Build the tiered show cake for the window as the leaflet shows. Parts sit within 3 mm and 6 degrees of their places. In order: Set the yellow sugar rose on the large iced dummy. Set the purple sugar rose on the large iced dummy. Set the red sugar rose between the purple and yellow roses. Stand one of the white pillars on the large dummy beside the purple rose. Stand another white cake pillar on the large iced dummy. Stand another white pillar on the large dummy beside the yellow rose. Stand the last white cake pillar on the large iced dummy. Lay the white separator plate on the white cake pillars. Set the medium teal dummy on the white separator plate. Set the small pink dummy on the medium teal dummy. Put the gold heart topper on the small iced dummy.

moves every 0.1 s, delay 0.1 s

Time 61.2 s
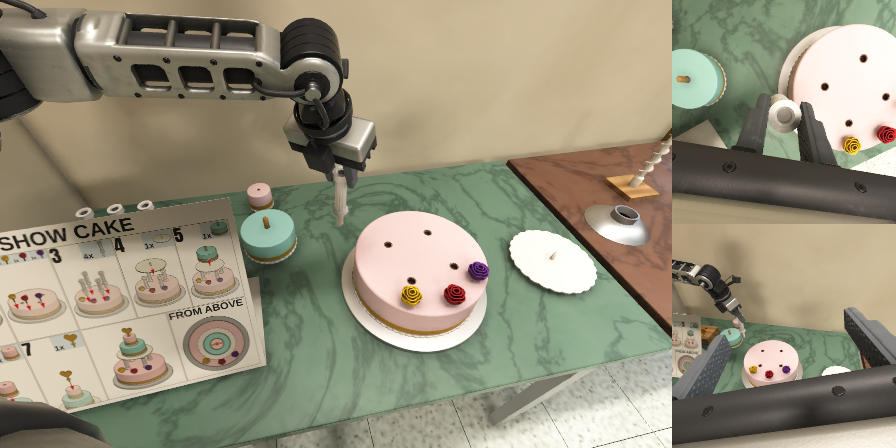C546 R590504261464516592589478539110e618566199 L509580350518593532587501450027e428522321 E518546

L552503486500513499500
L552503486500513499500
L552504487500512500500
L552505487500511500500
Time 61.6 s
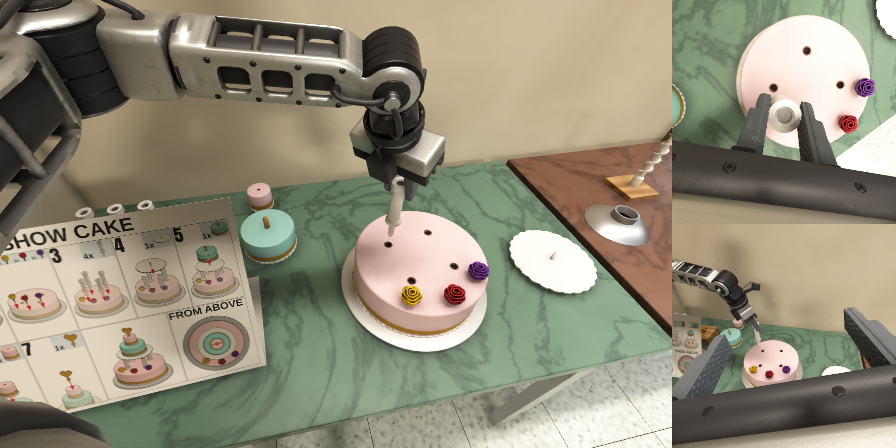C546 R590504261464516592589478539110e618566199 L532581344524593528575500434027e447524324 E518546

L551506487500511499500
L546508487500510499500
L540510489500509500500
L528510493500506500500
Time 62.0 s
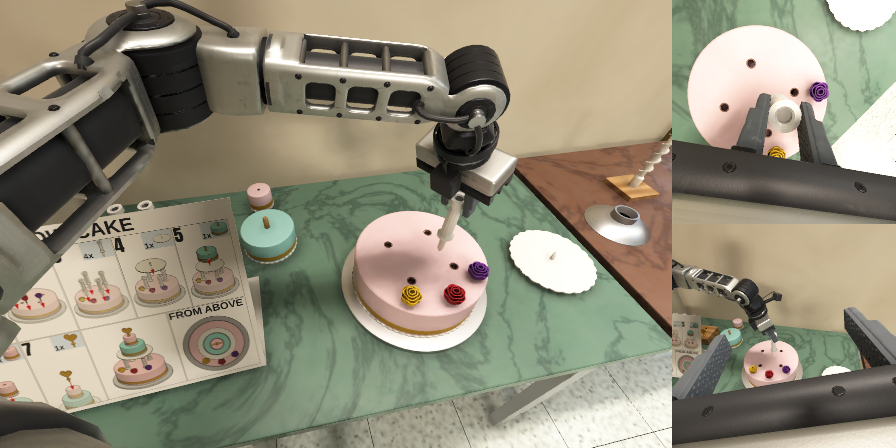C546 R590504261464516592589478539110e618566199 L552585339528593524564500424027e465528322 E518546

L515509496500503499500
L505505499
hold
L500500500
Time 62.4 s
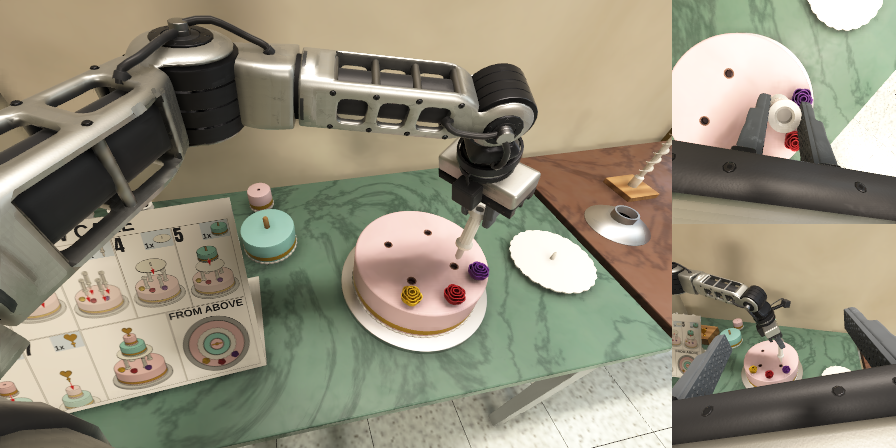C546 R590504261464516592589478539110e618566199 L556587338529593523562500422027e468529321 E518546

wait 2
L499505500
L499511499
L500514499
L500514500e502502500
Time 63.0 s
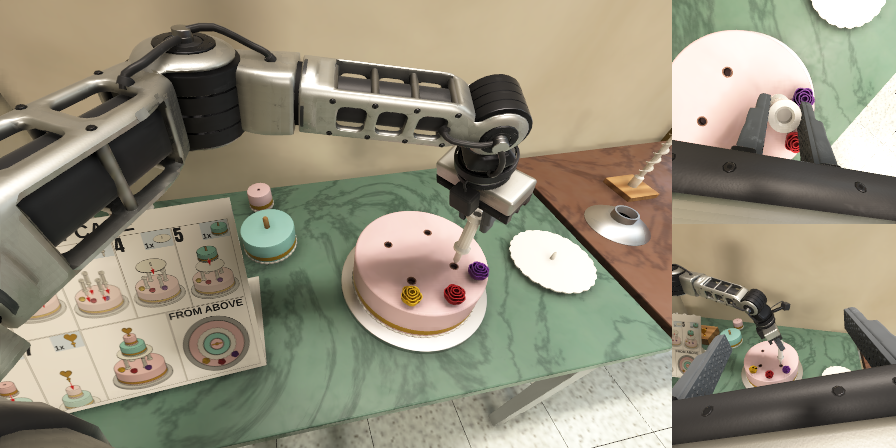C546 R590504261464516592589478539110e618566199 L556591337529593523562500422027e469531321 E518546

L500515500e502504499
L500515500
L500518500
L500520500
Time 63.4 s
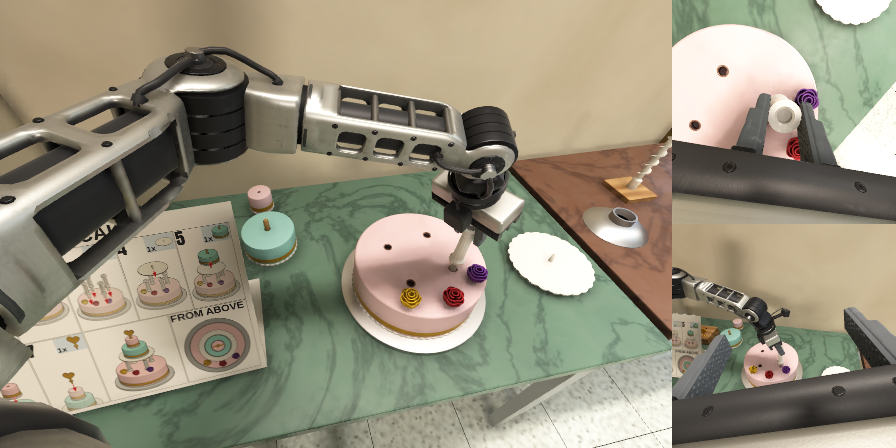C546 R590505261464516592589478539110e617568200 L556600338529593523562500422027e469536321 E518546

L500514500
L500508500
L500504500
hold
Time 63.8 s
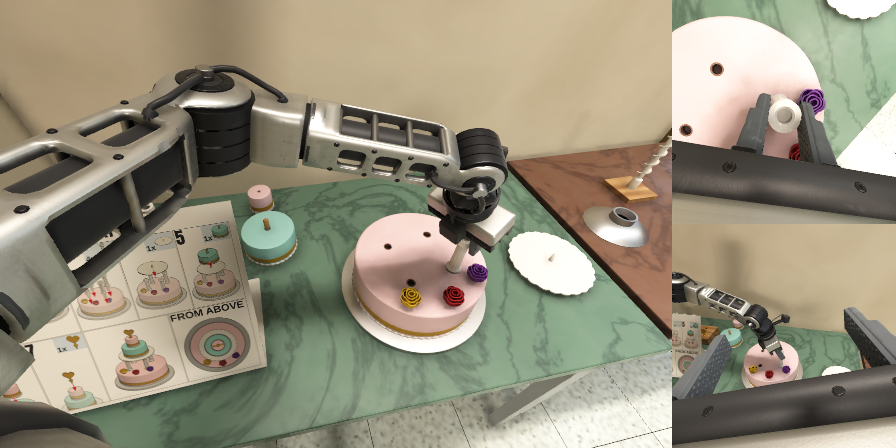C546 R590505261464516592589478539110e617568200 L556604338529593523562500422027e470538320 E518546

hold
L500501500500501500514
hold
hold
hold
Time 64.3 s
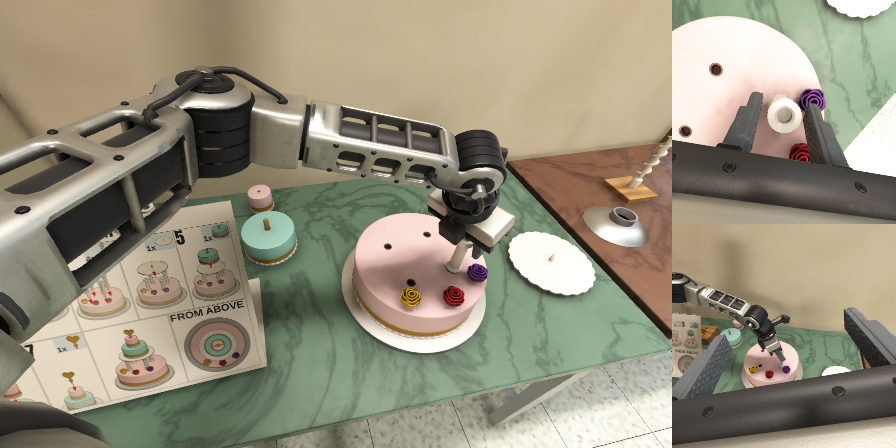C546 R590505261464516592589478539110e617568200 L556604338529593523562500421041e470538320 E518546

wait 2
L500495500
L500489500
L500481500
L499477501500499500500
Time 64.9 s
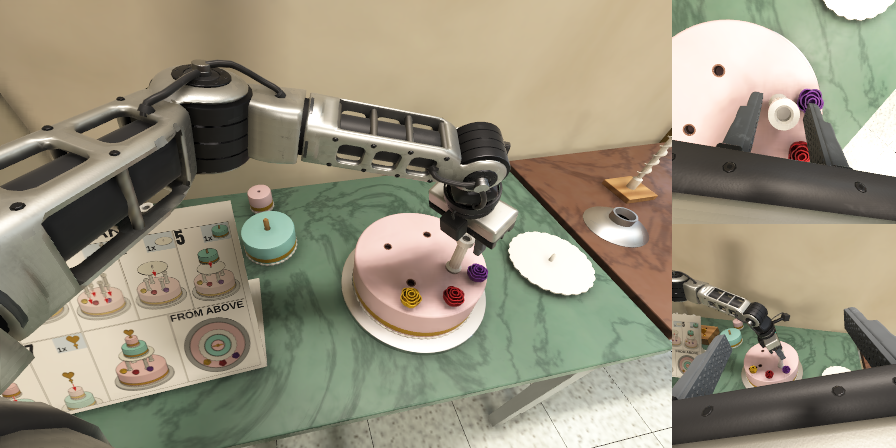C546 R590505261464516592589478539110e617568200 L556600338530593523562500421041e469536321 E518546

L491479505500497501500
L481485511500495500500
L469490518500493500500
L459493524500490500500
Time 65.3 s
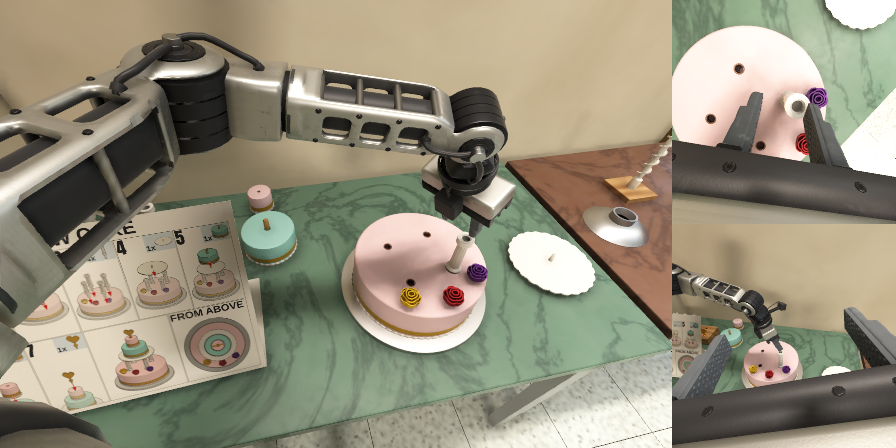C546 R590505261464516592589478539110e617568200 L548592342528593525567500426041e462532323 E518546

L453496526500489500500
L451498526500488500500
L450499525500487500500
L450500524500487501500
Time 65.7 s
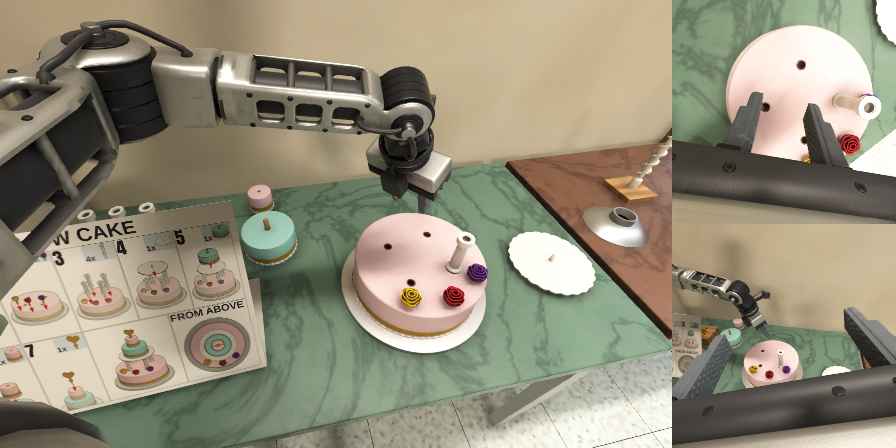C546 R590505261463516592589478539110e617568200 L527591353523593530580500439041e444531324 E518546

L450501523500487501500e464496496
L449502521500486500500e465495493
L448503519500486500500
L447504518500486500500
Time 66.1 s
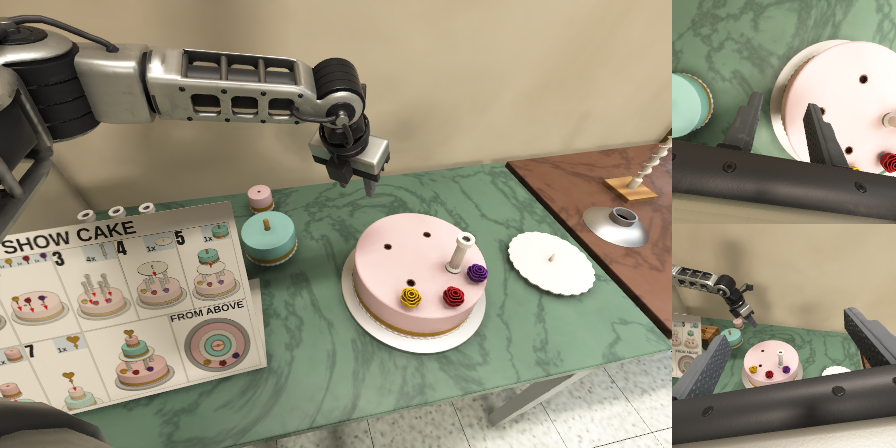C546 R590505261464516592589478539110e617568200 L505592363516593534590500457041e428529321 E518546

L447503517500485500500
L447504515500485500500
L447504512500486501500
L446505511500486501500
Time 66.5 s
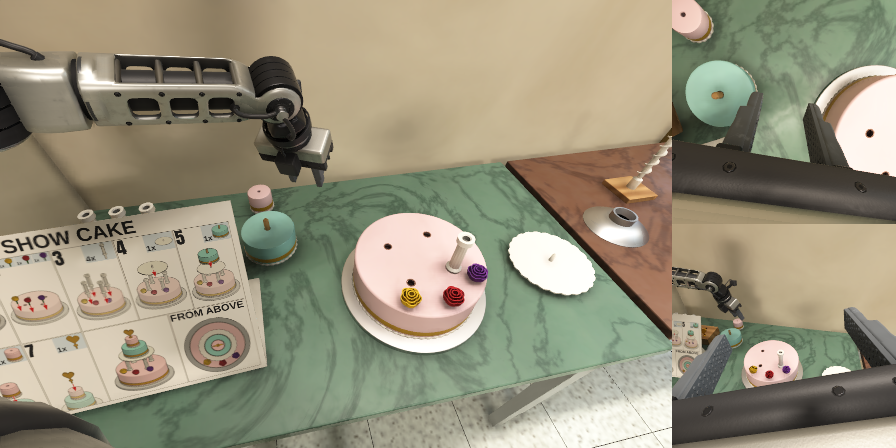C546 R590505261463516592589478539110e617568200 L481593369508593537598500478041e414530315 E518546

L446505509500485500500
L445505507500485500500e472498482
L445506506500486500500
L445506505500486500500
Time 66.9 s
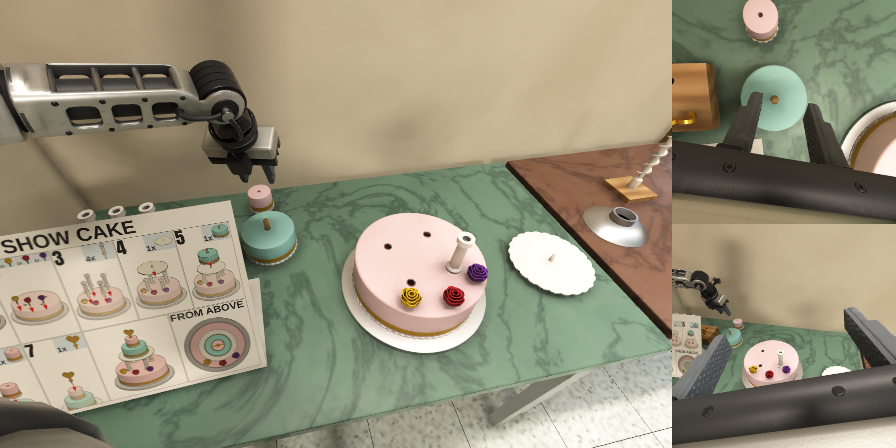C546 R590505261464516592589478539110e617568200 L457596372500593538600500500041e402530307 E518546

L445507502500486501500
L445507501500486501500
L445507499500487500500
L445508498500487500500
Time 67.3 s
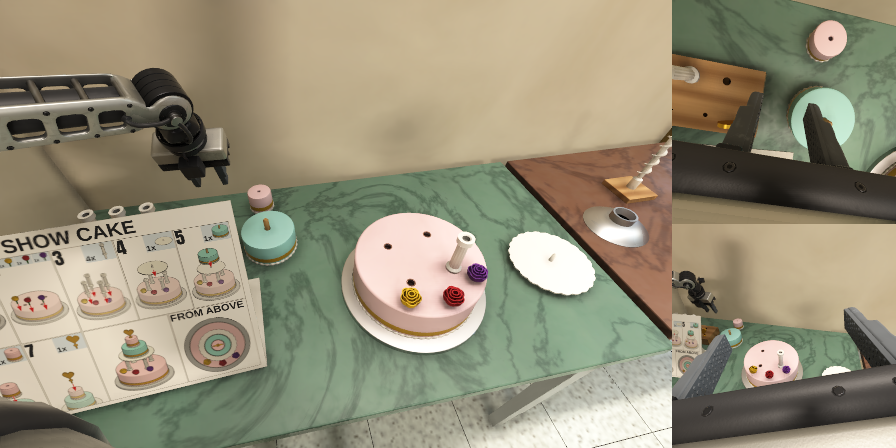C546 R590505261464516592589478539110e617568200 L433599373492593537598500521041e392532298 E518546

L446509497500488500500
L447510496500488500500
L451511495500489500500
L458511495500491500500
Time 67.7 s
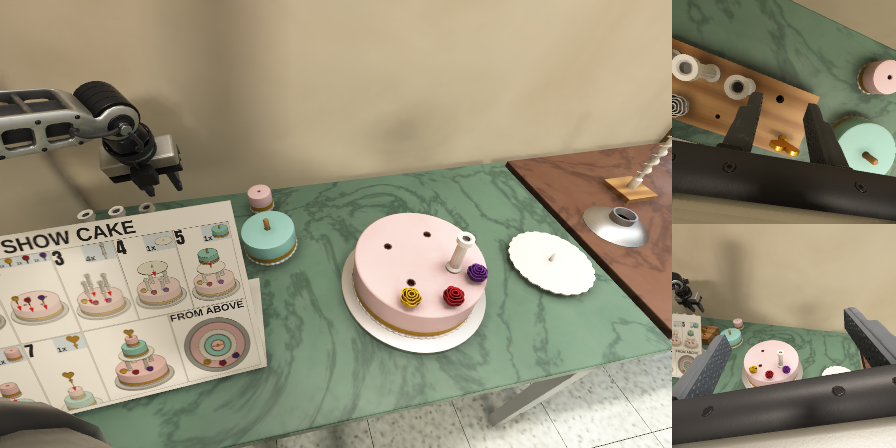C546 R590505261464516592589478539110e617568200 L410603371486593535592500538041e386533290 E518546

L471510497500494500500
L484509498500497501500
L493505499500498501500
hold
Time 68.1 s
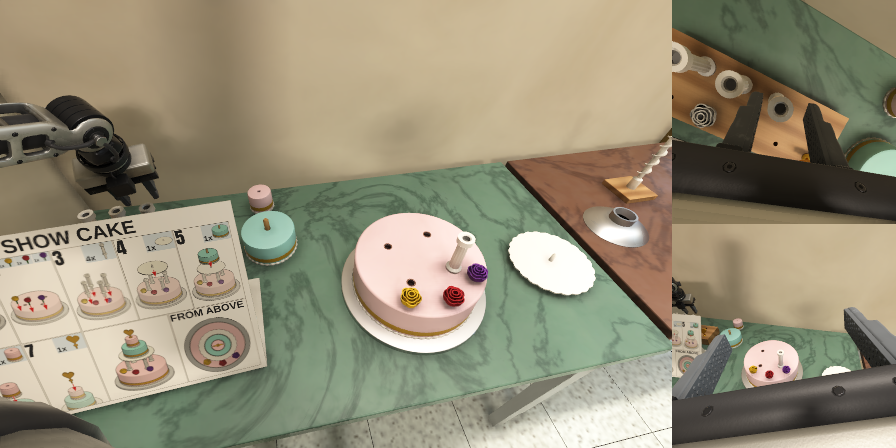C547 R590505261464516592589478539110e617568200 L401607370483593534590500544041e385533288 E518546

L500500500
hold
L501501500
L501505500
L501510501
L501516501
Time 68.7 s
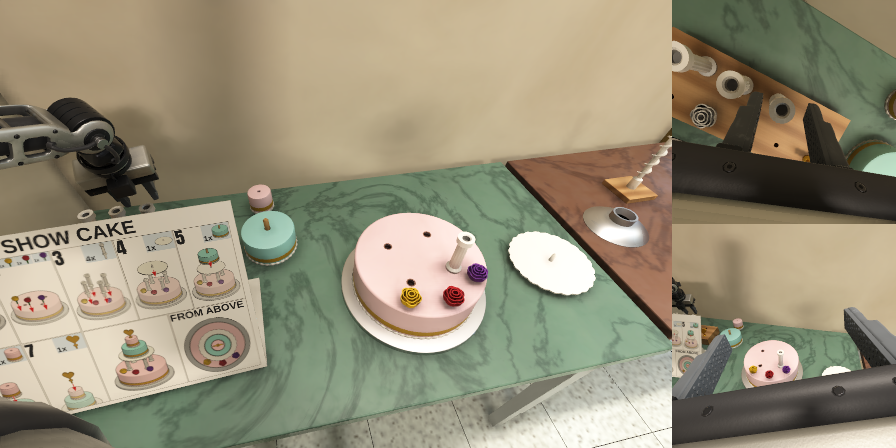C546 R590505261464516592589478539110e617568200 L401608370483593534590500544041e385534289 E518546

L501519500e504501507
L500517500
L500511500
L500507499
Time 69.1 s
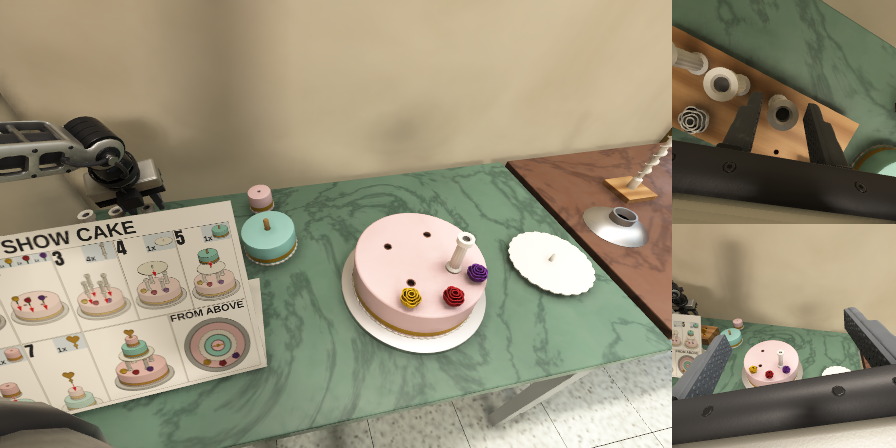C546 R590505261464516592589478539110e617568200 L401616370483593534590500544041e387534291 E518546

L500502500
hold
hold
L500500500500501500476
hold
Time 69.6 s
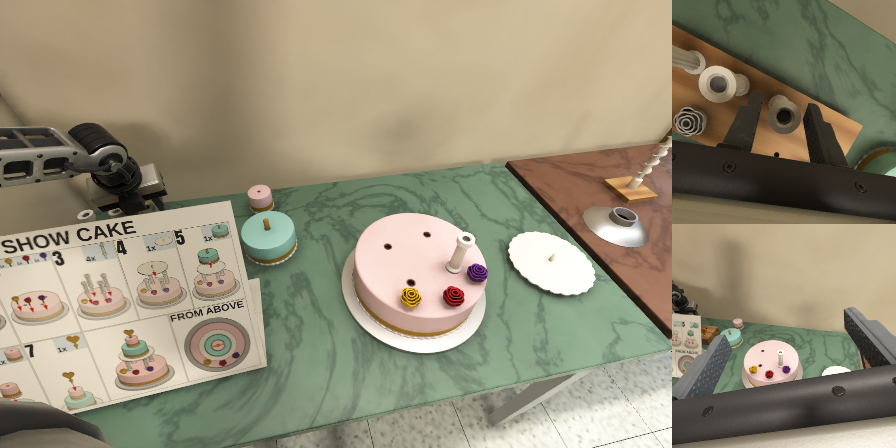C546 R590505261464516592589478539110e617568200 L401617370483593534590500544041e387535291 E518546

L500500500
hold
hold
hold
L500494500
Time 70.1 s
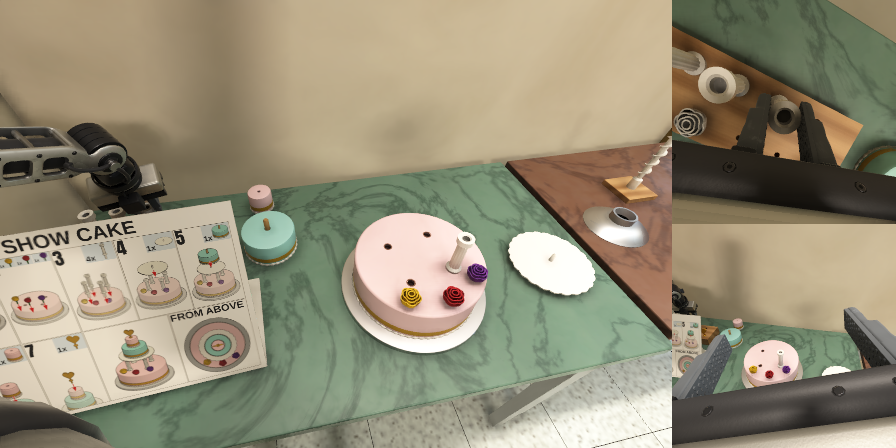C546 R590505261464516592589478539110e617568200 L401617370483593534590500543027e387535291 E518546

L500487500
L500481500
L500478500
L500476500
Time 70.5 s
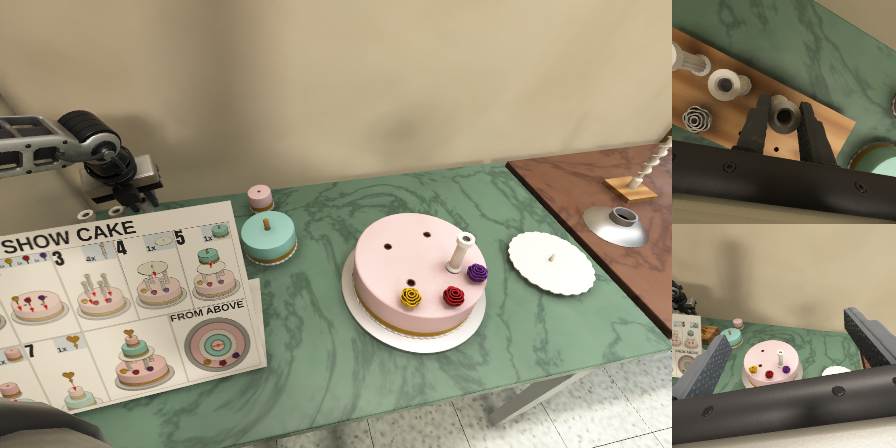C546 R590505261464516592589478539110e617568200 L401609370483593534590500543027e385533289 E518546

L502474500
L509469500500503500500
L519466499500506500500
L532468498500508500500
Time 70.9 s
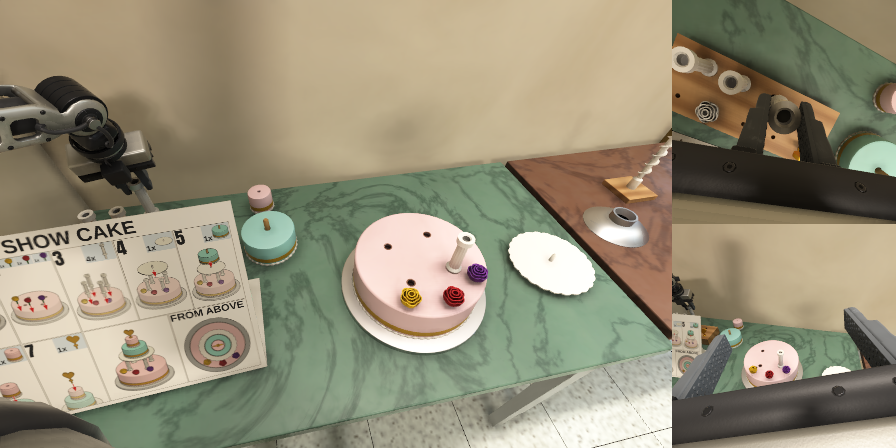C546 R590505261464516592589478539110e617568200 L406596370485593535592500539027e384531287 E518546

L543473497500510500500
L550480496500511500500
Re500501500 L553484496500511500500e511494516
L554488497500511500500
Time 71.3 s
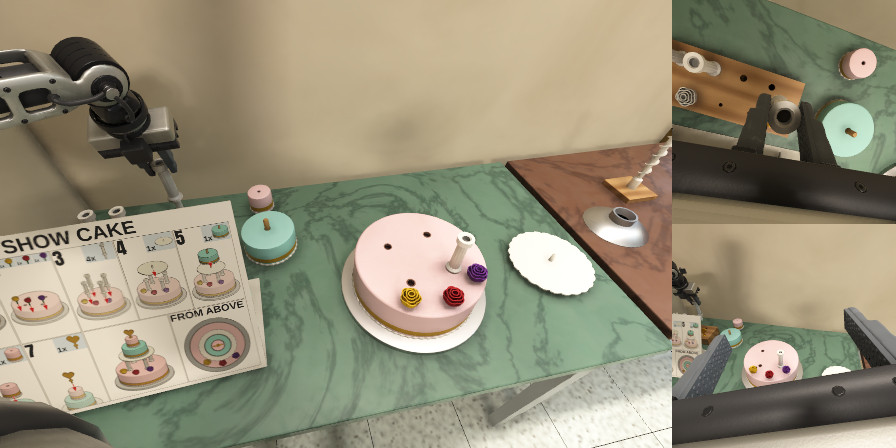C546 R590505261464516592589478539110e617568200 L426586368490592537597500524027e387529291 E518546

L554490497500512500500
L554493496499512500500
L554493496500512499500
L554495496500513499500
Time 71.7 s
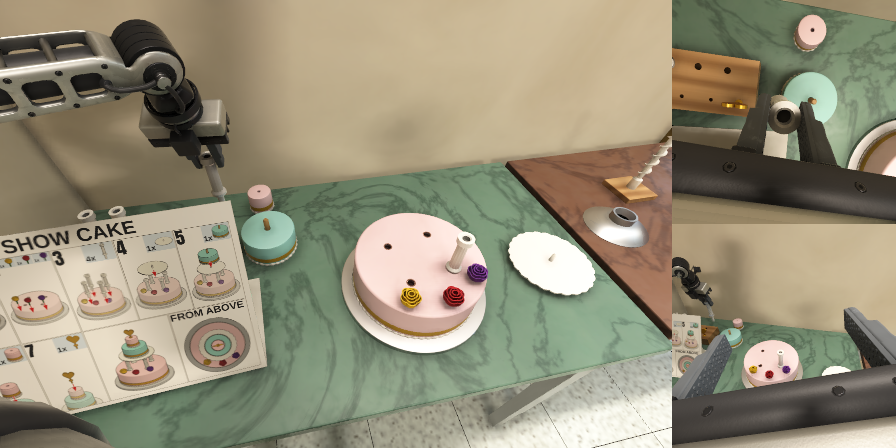C546 R590505261464516592589478539110e617568200 L450582367497593538600500507027e395528301 E518546

L555496496500513500500e527494524
L555497496500513500500e528494523
L555497496500513500500e530497522
L555499495500513500500e533497521
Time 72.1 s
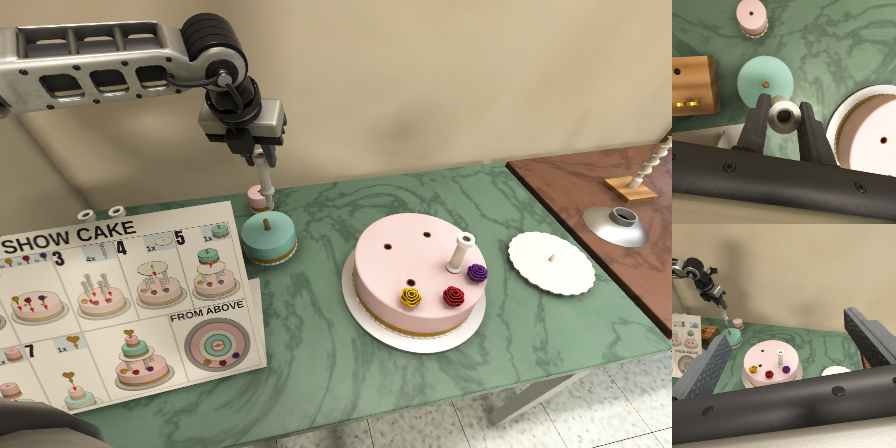C546 R590505261464516592589478539110e617568200 L474581365504593537599501487027e408526311 E518546

L555499495500513500500
L555500496500513500500
L554501496500513499500
L554502495500512499500
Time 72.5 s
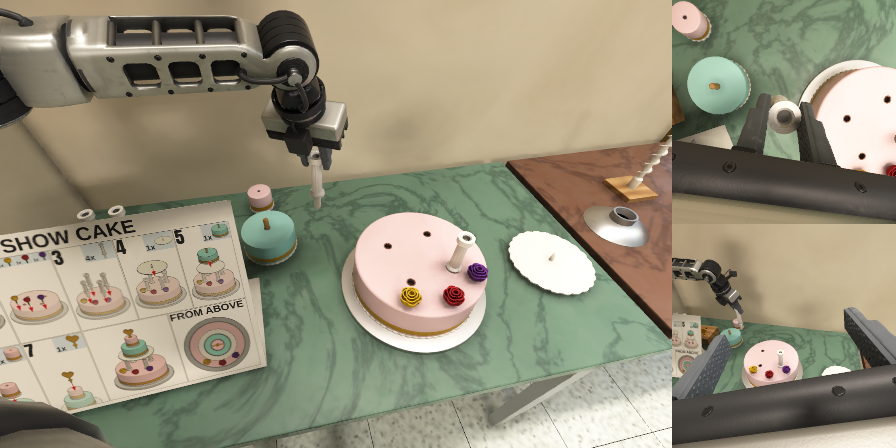C546 R590505261464516592589478539110e617567200 L498581363512593535594501467027e424525319 E518546

L555501495500512500500
L555503495501512500500
L554504496501512499500
L554505496500511499500e545502503
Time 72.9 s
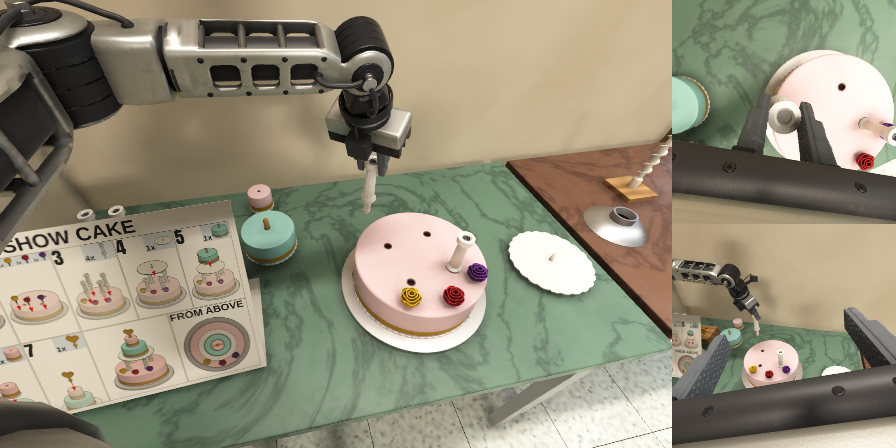C546 R590505261464516592589478539110e617567200 L522582361518593533587501451027e443527324 E518546

L553506495500510500500
L549508495500509500500
L543510496500508500500
L529509498501506499500
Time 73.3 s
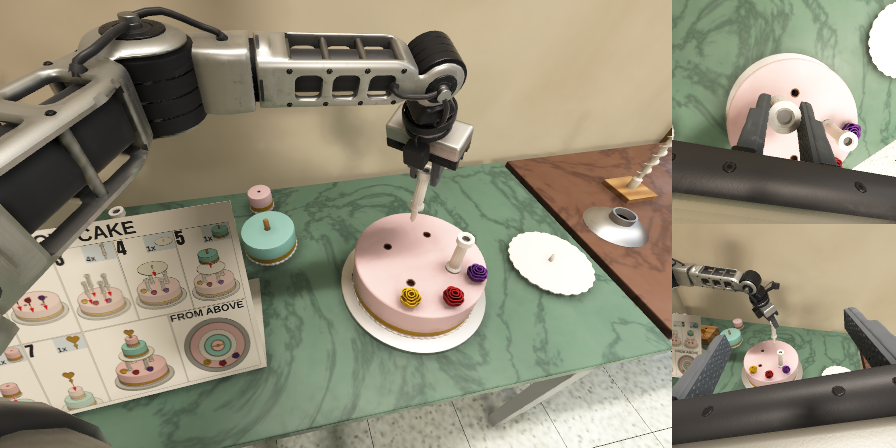C546 R590505261464516592589478539110e617568200 L544586359522593530579501439027e463530323 E518546

L516508499501503499500
L506505500
hold
hold
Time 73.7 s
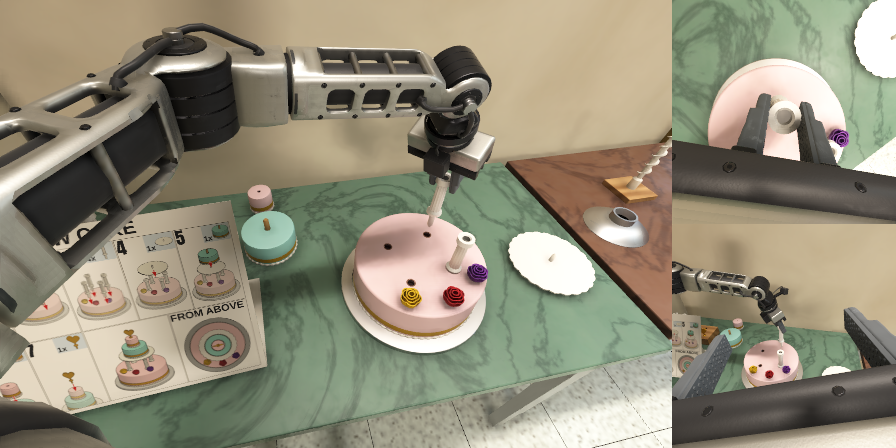C546 R590505261464516592589478539110e617568200 L548588359524592530578500437027e466531322 E518546

hold
L499505500
L499511499
L500515499
L500516500
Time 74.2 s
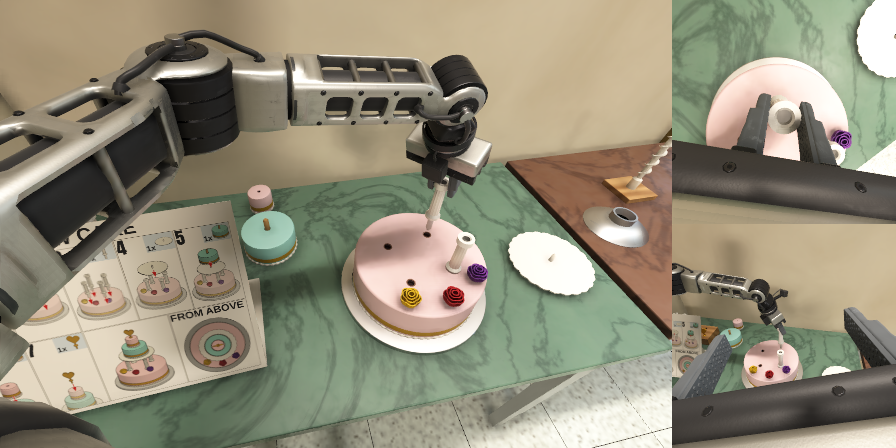C546 R590505261464516592589478539110e617568200 L548592359524593530578500437027e466533322 E518546

L500516500
L500516500
L500518500
L500518500
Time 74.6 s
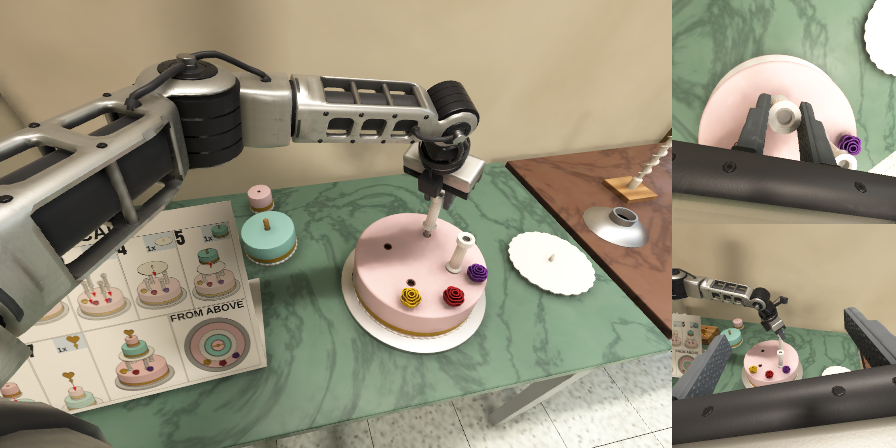C546 R590505261464516592589478539110e617568200 L548600359524593530578500437027e467537321 E518546

L500515500
L500509500
L500504500
hold
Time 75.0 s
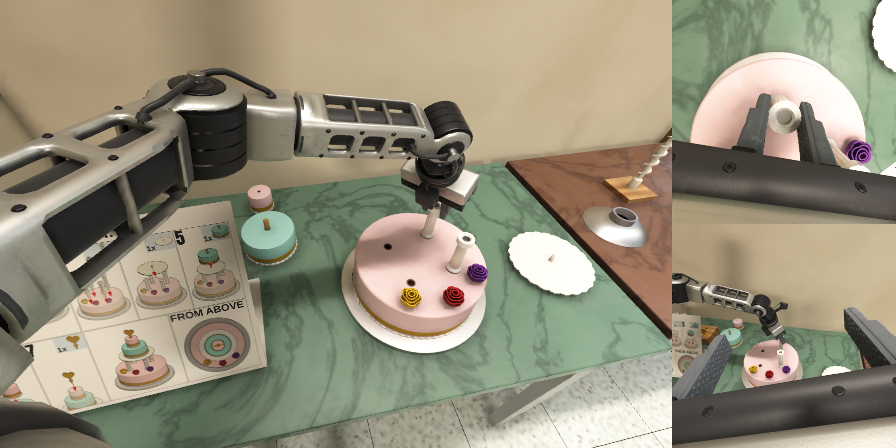C546 R590505261464516592589478539110e617568200 L548604359524592530578501437027e468539321 E518546

hold
L500501500500500500515
hold
hold
hold
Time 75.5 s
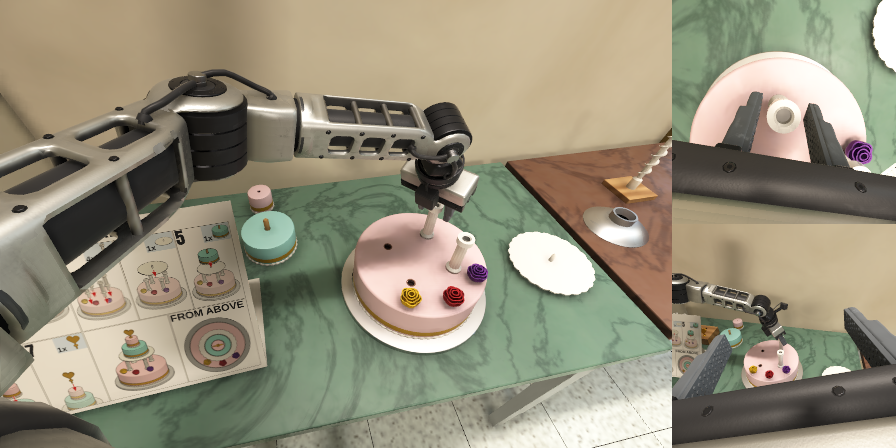C546 R590505261464516592589478539110e617568200 L548604359524593530578501437042e468540321 E518546

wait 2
L500495500
L500489500
L500481500
L498477500
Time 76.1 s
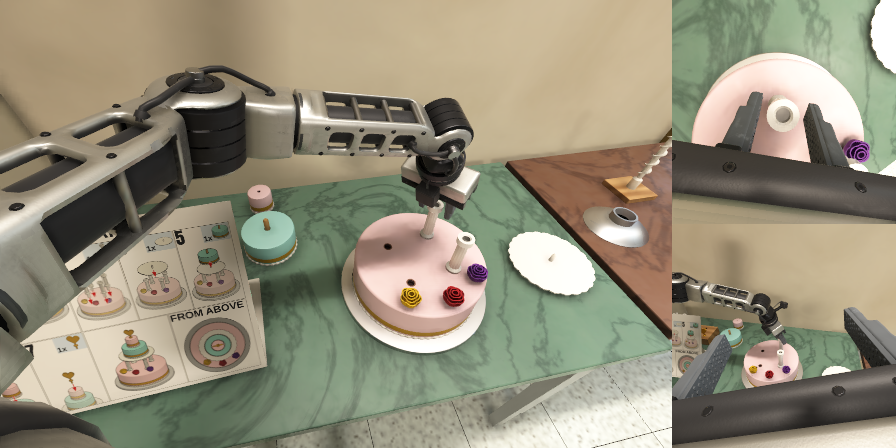C546 R590505261464516592589478539110e617568200 L548601359524592530578500437042e467537321 E518546

L490479501500498500500
L479484502500496500500
L464489503499493500500
L452493503499491500500
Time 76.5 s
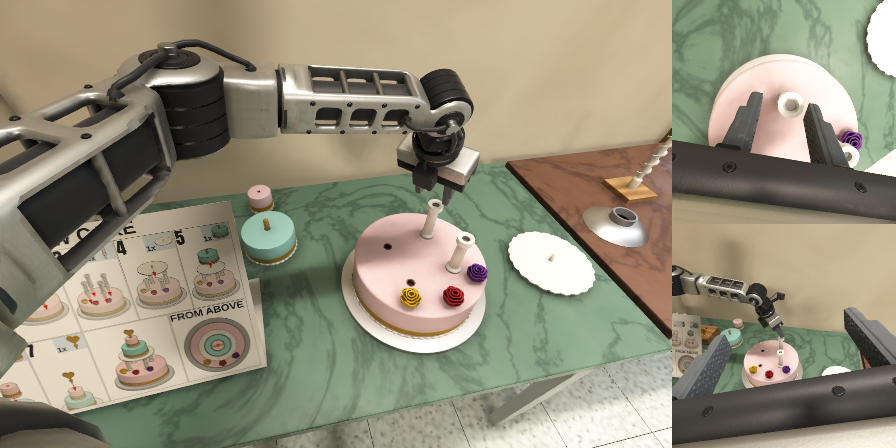C546 R590505261464516592589478539110e617568200 L542593359523592531580500440042e458533323 E518546

L447496504500489500500
L445499504500489500500e454492500
L445500503499488500500e455493497
L445500503499488501500
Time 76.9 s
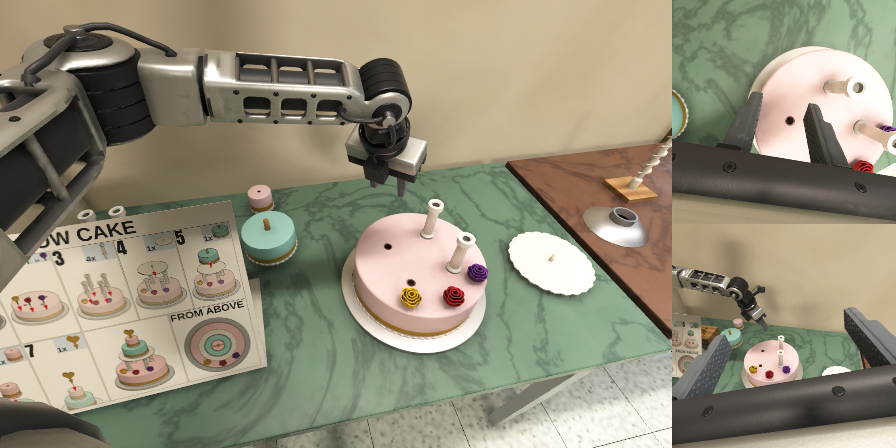C546 R590505261463516592589478539110e617567200 L518591361518592534589500454042e437530323 E518546

L445502503499487501500
L445503504499487500500
L445503504499487500500
L445503504499487500500
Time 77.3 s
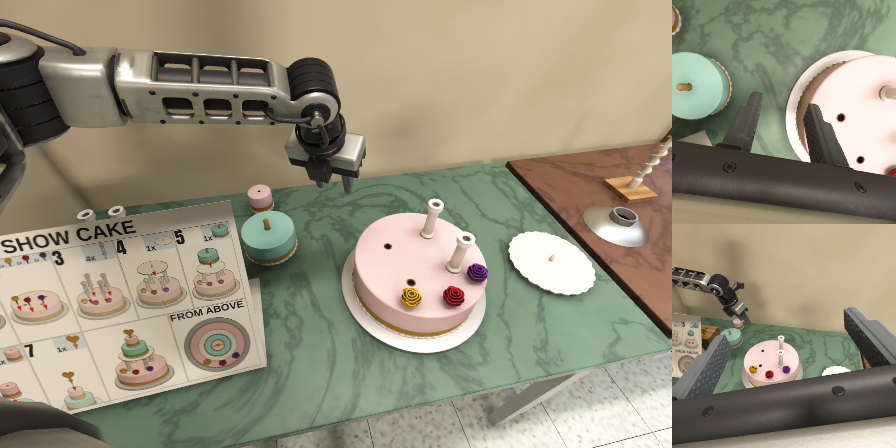C546 R590505261463516592589478539110e617567200 L494592362511593535596499472042e419530318 E518546

L445504503499487501500
L445505503499486501500
L445505503500486500500e469497480
L445504503500486500500
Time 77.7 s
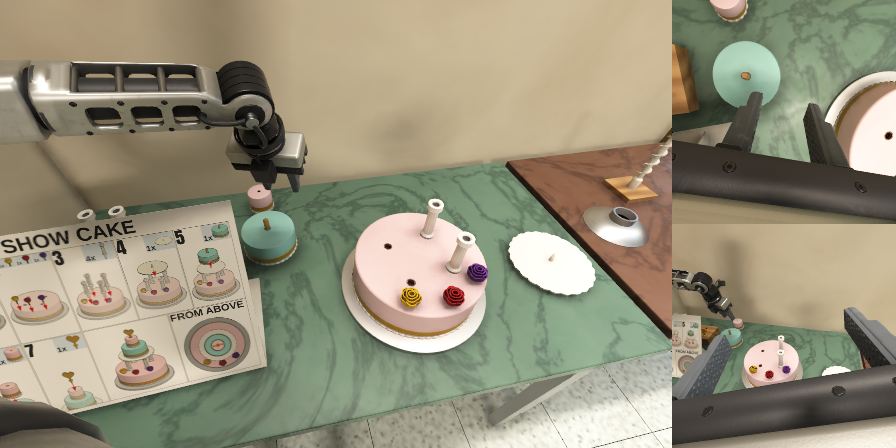C546 R590505261463516592589478539110e617568200 L470594363503593536600500493042e404530309 E518546

L445504503499486500500
L445506503499487500500
L445506503500487500500
L445506503500487501500
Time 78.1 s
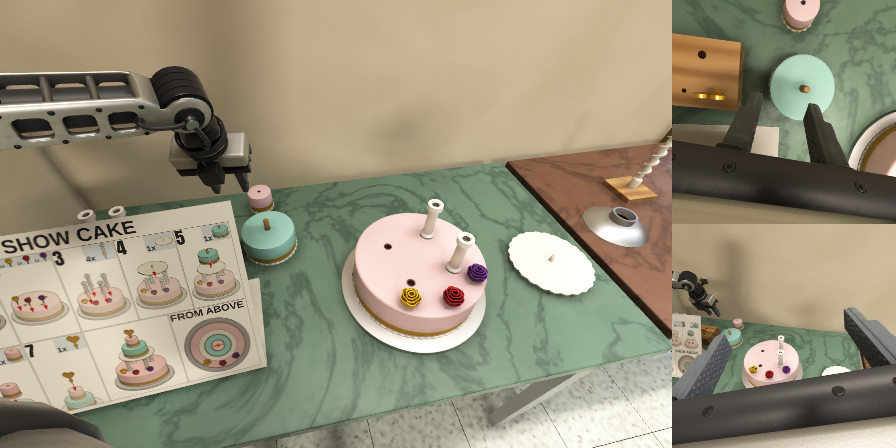C547 R590505261464516592589478539110e617568200 L445596365496594535599499513042e392531298 E518546

L446506503499487501500
L446507503499487500500
L446507503500487500500
L445508503500488500500
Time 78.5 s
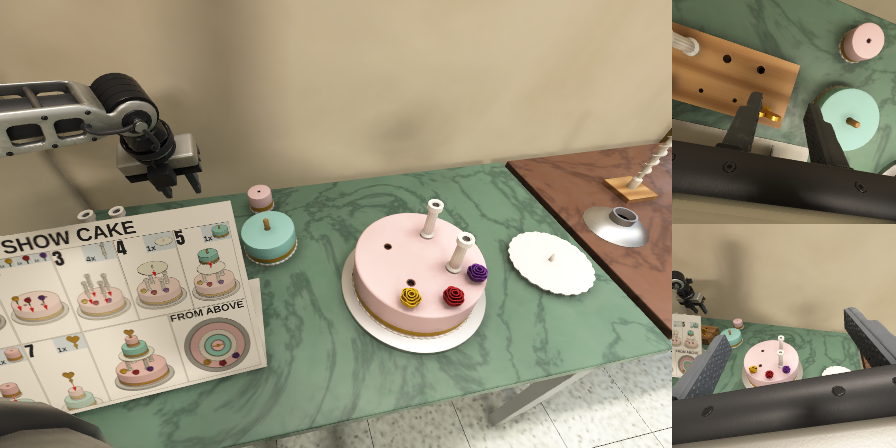C547 R590505261464516592589478539110e617568200 L421599366489594533595500533042e386532289 E518546

L446509502500489500500
L447510502500489500500
L451511502500490500500
L457512502500492501500
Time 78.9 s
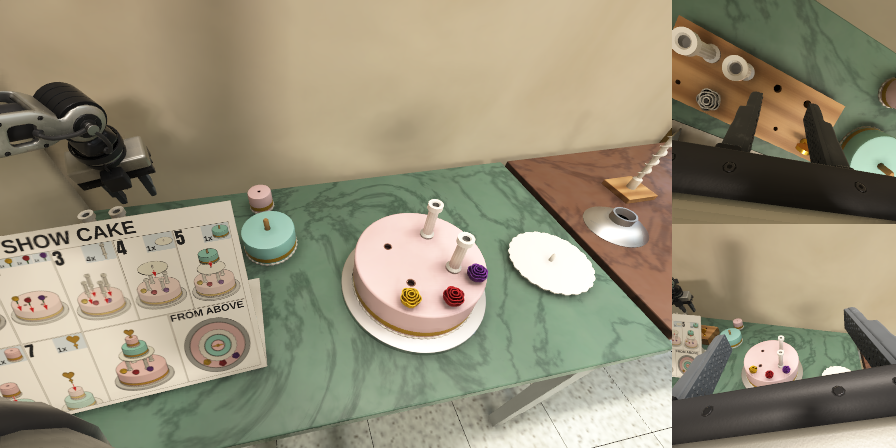C546 R590505261464516592589478539110e617568200 L398603367484594530588499548042e383532284 E518546

L471511501499494501500
L484509501500496500500
L494505501
hold
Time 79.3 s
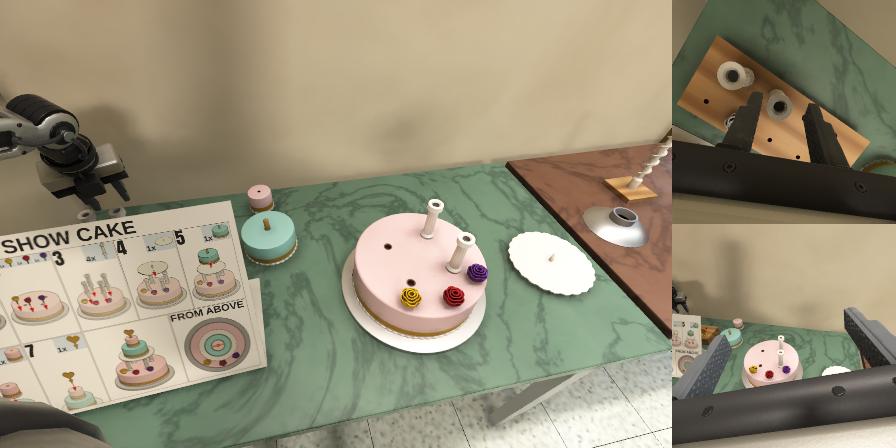C547 R590505261464516592589478539110e617568200 L387607367481594529583500555042e383533284 E518546

hold
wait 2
L501504499
L501509499
L501515500
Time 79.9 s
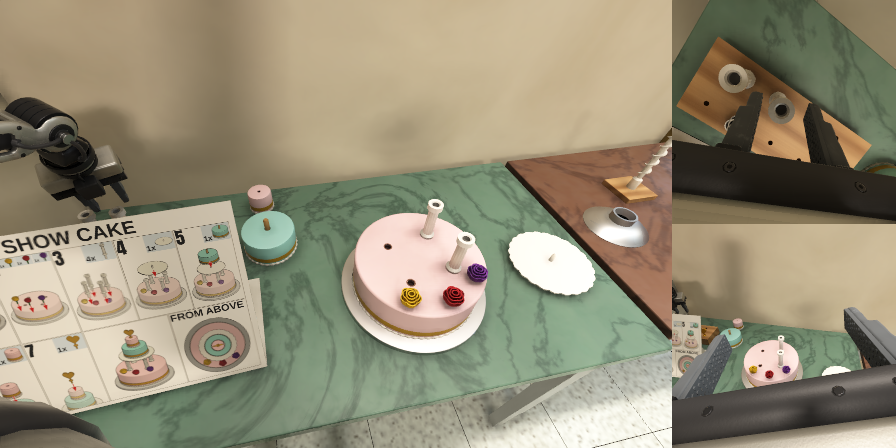C546 R590505261464516592589478539110e617568200 L387609367481594529583500555042e383533285 E518546

L500519500
L500517500
L500512500
L500506500e501498503
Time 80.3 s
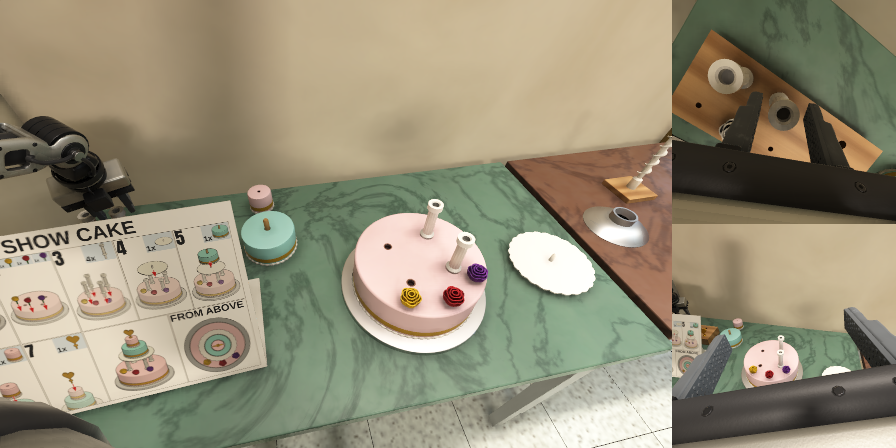C546 R590505261464516592589478539110e617568200 L387616367481594529583500555042e384535287 E518546

hold
L500499500500500500500
hold
L500500500500500500476
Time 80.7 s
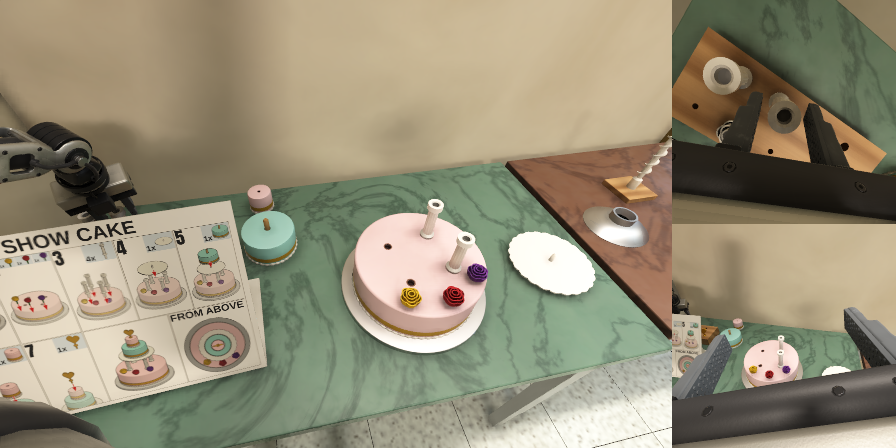C546 R590505261464516592589478539110e617568200 L387617367481594529584500555042e385534287 E518546

hold
hold
hold
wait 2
L500494500
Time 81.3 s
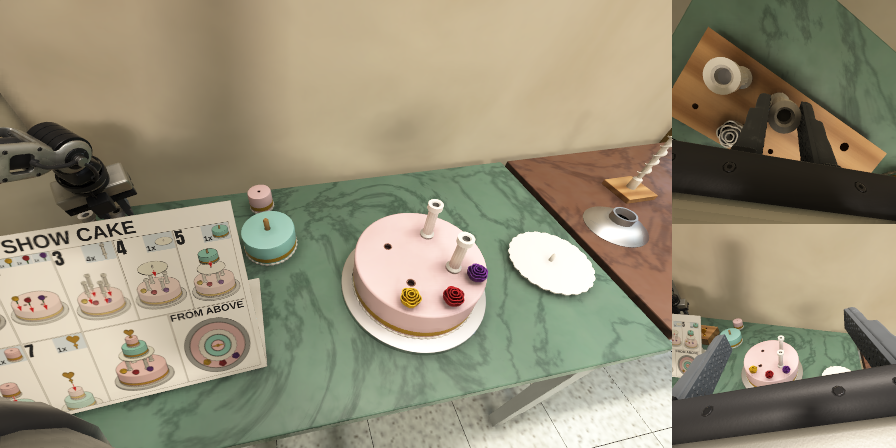C546 R590505261464516592589478539110e617568200 L387617367481594529583500555027e385534287 E518546

L500487500
L500481500
L500478500
L500476500
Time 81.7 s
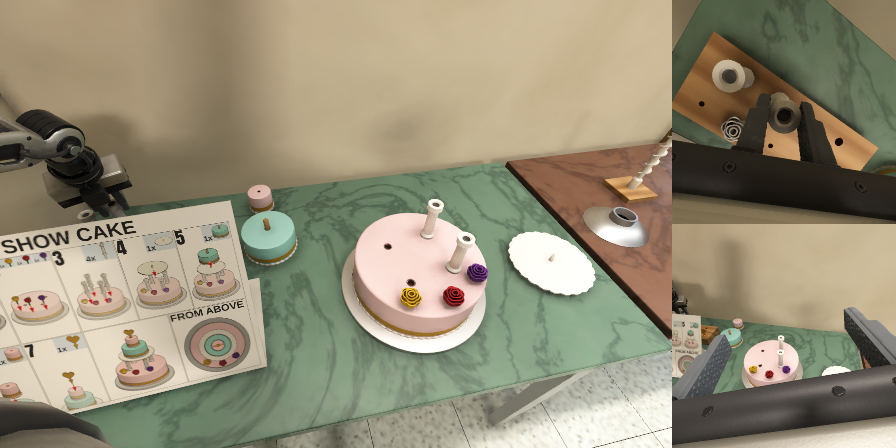C546 R590505261464516592589478539110e617568200 L387609367481594529583500555027e383533285 E518546

L502475500
L509470501500503500500
L519466502499507500500
L533469503499509500500
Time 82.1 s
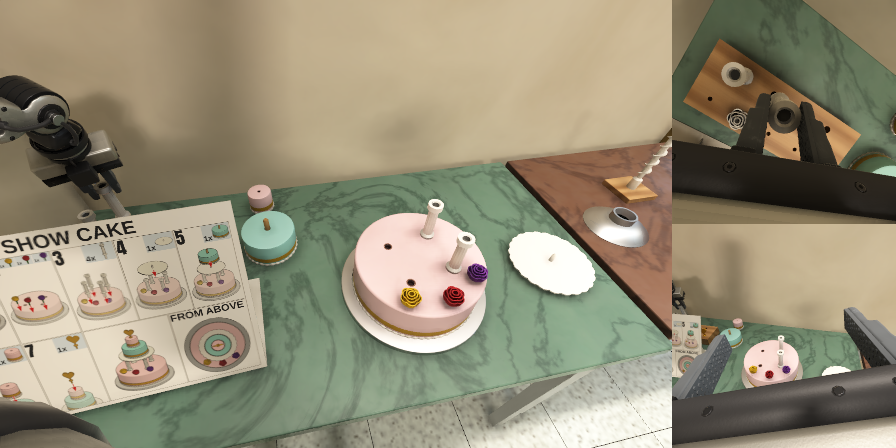C546 R590505261464516592589478539110e617568200 L391596367483594530586500551027e382531283 E518546

L544475504500511500500
L549480503500511500500
L551484502500511500500
L553488501500512500500
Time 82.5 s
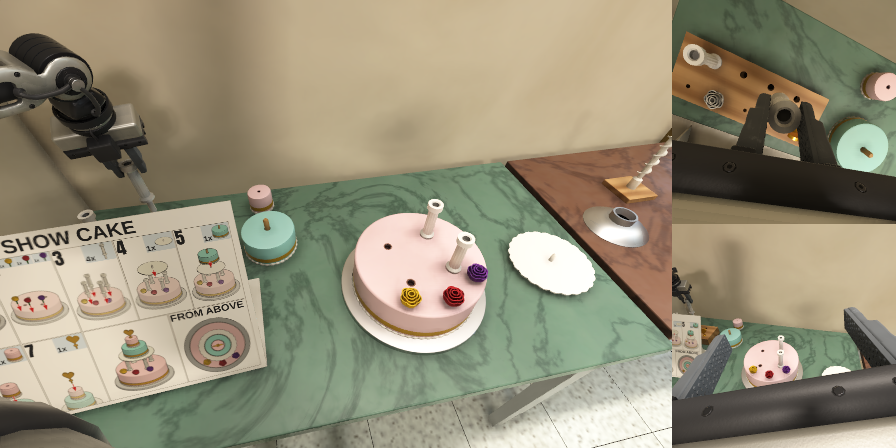C546 R590505261464516592589478539110e617568200 L412587369488594532593500536027e385530288 E518546

Re500500500 L553490501500513500500e512494518
L553492499500513500500
L554493497500513499500
L554495495500513499500
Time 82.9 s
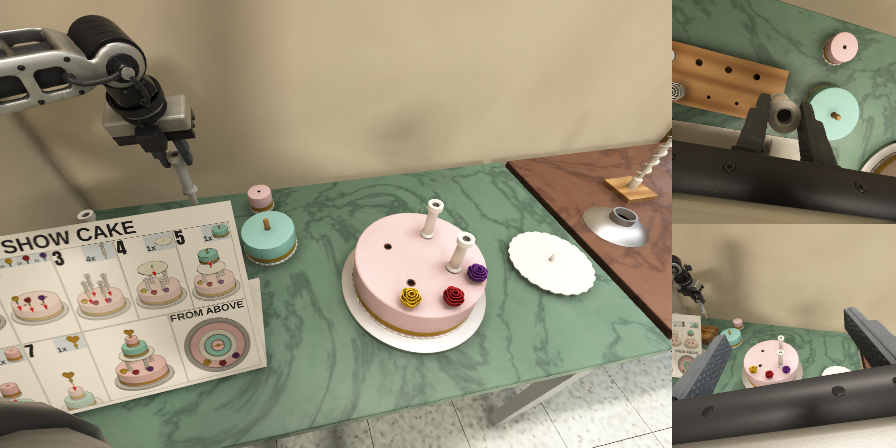C546 R590505261464516592589478539110e617568200 L435583368494594534599500517027e390528296 E518546

L553496494500514500500
L553497492500514500500
L553498490500514500500e521496520
L553498488500514500500e523495520
